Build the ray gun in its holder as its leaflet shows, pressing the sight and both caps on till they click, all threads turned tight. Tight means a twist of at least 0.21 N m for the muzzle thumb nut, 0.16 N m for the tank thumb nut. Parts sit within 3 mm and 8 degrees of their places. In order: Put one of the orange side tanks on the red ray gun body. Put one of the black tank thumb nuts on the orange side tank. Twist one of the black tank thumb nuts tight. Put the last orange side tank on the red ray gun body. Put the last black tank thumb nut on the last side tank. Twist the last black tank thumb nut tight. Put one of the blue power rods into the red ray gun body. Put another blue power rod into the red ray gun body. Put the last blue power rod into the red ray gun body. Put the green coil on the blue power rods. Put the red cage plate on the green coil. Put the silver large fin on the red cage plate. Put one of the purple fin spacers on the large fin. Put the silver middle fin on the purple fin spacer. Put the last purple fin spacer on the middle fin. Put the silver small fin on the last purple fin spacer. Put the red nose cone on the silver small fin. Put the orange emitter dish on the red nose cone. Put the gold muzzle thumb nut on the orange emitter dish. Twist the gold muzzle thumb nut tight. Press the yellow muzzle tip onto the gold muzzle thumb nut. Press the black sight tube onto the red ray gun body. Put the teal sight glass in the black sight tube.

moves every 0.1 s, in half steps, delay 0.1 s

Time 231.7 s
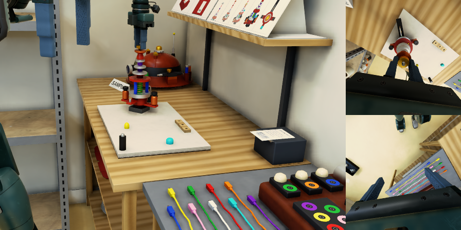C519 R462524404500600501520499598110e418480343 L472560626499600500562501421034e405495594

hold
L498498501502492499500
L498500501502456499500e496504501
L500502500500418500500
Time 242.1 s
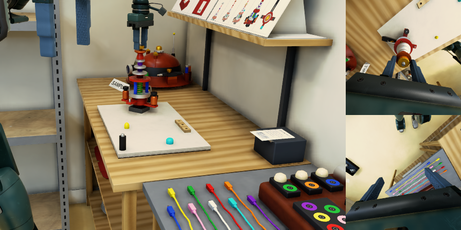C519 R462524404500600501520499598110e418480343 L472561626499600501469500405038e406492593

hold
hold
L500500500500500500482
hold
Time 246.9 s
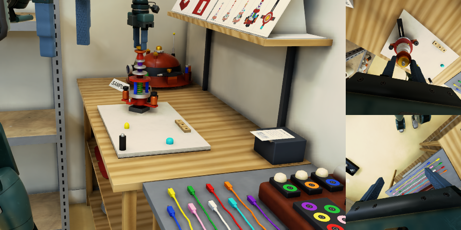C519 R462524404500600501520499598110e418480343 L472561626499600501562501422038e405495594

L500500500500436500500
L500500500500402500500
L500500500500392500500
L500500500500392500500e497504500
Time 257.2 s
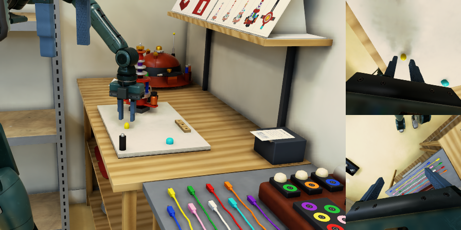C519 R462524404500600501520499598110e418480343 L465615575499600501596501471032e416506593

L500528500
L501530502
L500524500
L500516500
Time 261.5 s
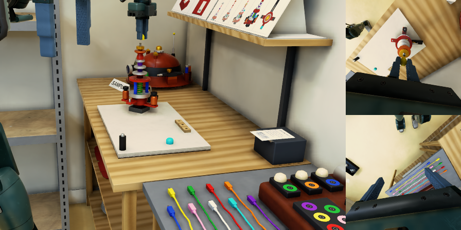C519 R462524404500600501520499598110e418480343 L474551625499600501560500580017e405494594

hold
L500502500
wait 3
L495504504
L489506509
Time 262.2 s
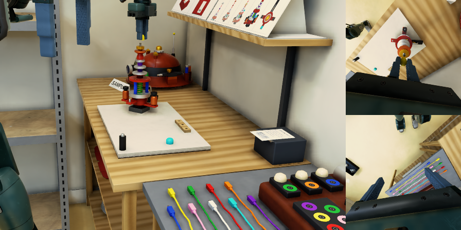C519 R462524404500600501520499598110e418480343 L474552625499600501560500580017e405494594

L489510509
L495510504
L500512500
L500512500
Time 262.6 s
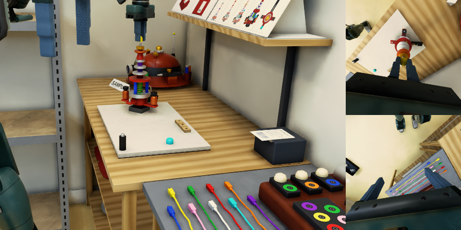C519 R462524404500600501520499598110e418480343 L472554626499600501560500580017e404494594

L500514500
L500514500
L500514500
L500518500498508501500
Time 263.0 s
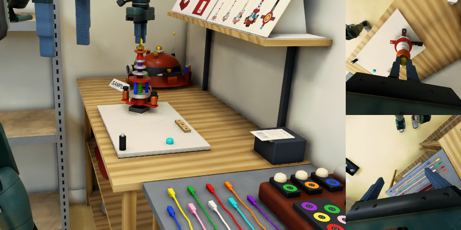C519 R461524404500600501520499598110e418480343 L472555626500600501560499580017e404494594

L501520502500544503500
L501520502500586503500
L501520502500608503500e503510500
L500520500500612503500e501514502
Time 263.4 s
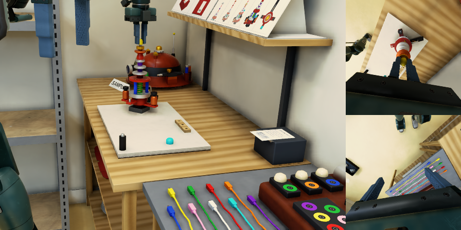C519 R461524403500600501520499598110e418480343 L472556626500600501591500542017e405495594

L501520502500614503500e500512500
L501518502498614501500e503504500
L501516502498614501500
L501514502501606502500
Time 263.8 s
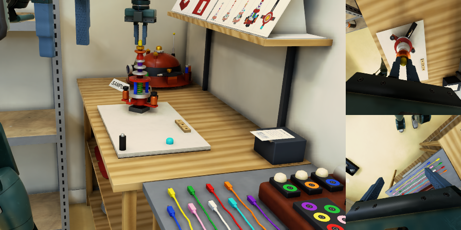C519 R461524403500600501520499598110e418480343 L472557626499600500594501465017e405496594

L501514502501570502500
hold
L500510500498508501500
L500504500
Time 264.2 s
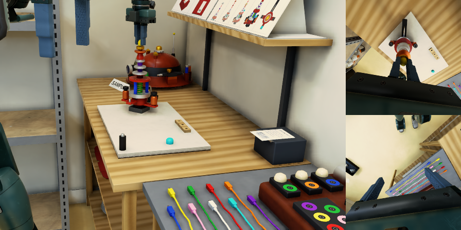C519 R461524403500600501520499598110e418480343 L472557626499600501579501438017e405496594

L500502500
L500498500
hold
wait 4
L500500500502500499510
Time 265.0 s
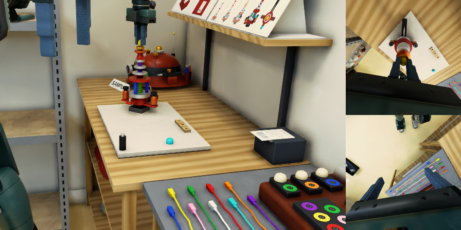C519 R462524404500600501520499598110e418480343 L472557626499600500578501438017e405496594

L500500500502500499509
L498502501500500500500
hold
L500498500
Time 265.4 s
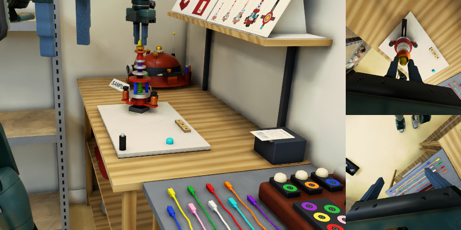C519 R462524404500600501520499598110e418480343 L472557627499600501578501438026e405496594

L499484498
L499470498500500500509
L500454500500494500500
L502446499498490501500
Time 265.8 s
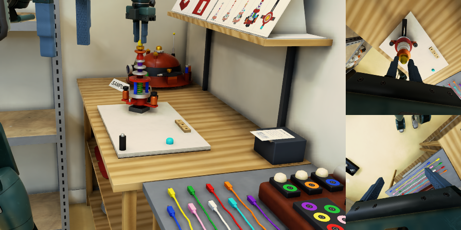C519 R462524404500600501520499598110e418480343 L472553626499600500578501438031e404495594

L500460490498486501500
L499482480498482501500
L497508461497478503500
L497530443497474503500
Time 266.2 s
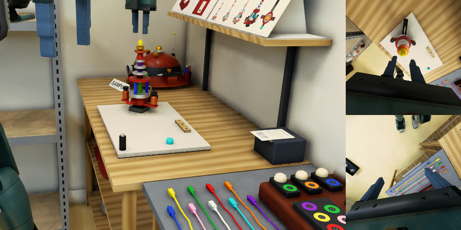C519 R462524404500600501520499598110e418480343 L472546624498600499585501447035e403495594

L497548424496468501500
L497554414494464502500
L496556410494462502500
L496556410494462502500
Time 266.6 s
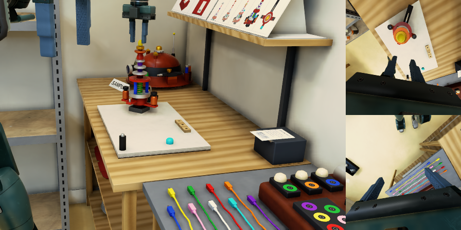C519 R462524404500600501520499598110e418480343 L471556607497600496595501469035e399492594

L496556410494462499500
L495556409494460499500
L497556409493460501500
L497556409493462501500e507510502
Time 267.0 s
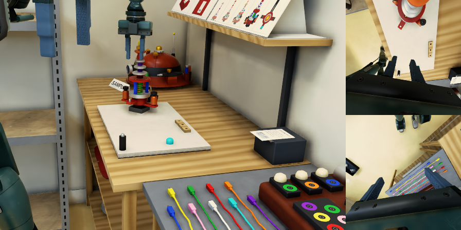C519 R462524404500600501520499598110e418480343 L470567589499600492600501496035e398492593

L497556409494462499500
L499554410494462499500
L499556410494462499500
L499556410495462497500
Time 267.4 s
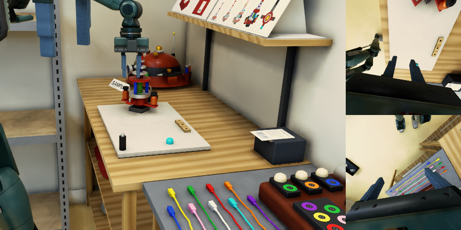C519 R462524404500600501520499598110e418480343 L469579570502599489597501523035e402494594

L496556410495460497500
L497554412495460497500
L499556410495460497500
L500556412495462497500
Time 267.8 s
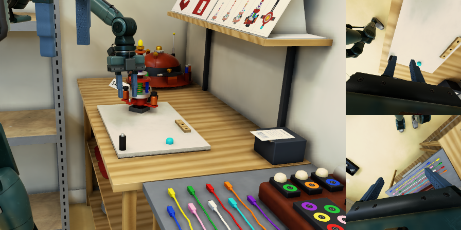C519 R462524404500600501520499598110e418480343 L468591551508599487587500549035e411500594

L498552416496464498500
L499546423496466498500
L499540439496472498500
L500532456497478497500
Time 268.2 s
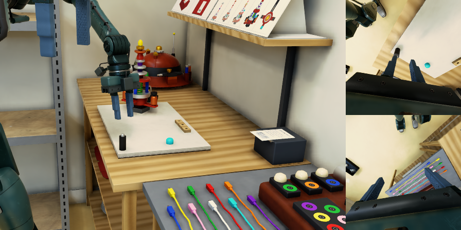C519 R462524404500600501520499598110e418480343 L467602534513598486572500569035e421510591

L500526474499488498500
L498522488
L499514498500498500500
hold
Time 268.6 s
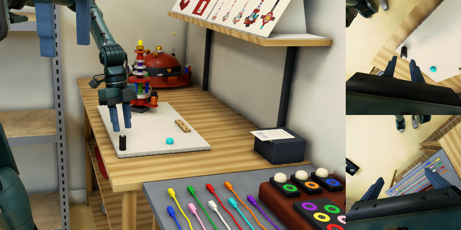C519 R462524404500600501520499598110e418480343 L467607529514598487567500574035e424514590

L501500502
hold
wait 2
L501514502
L501528502
